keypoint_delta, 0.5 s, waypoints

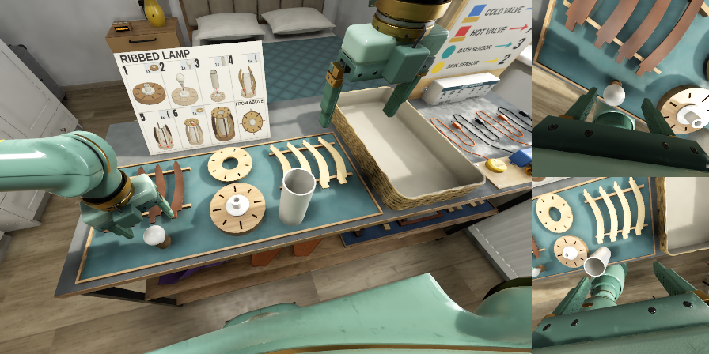R 155 212 280, -1 100 1, 97 0 23, 110. L -259 421 174, 0 100 1, 84 -1 55, 78. Base. Camera 524, 0 82 58, 100 0 0

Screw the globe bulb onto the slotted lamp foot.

R500500500 L498547486
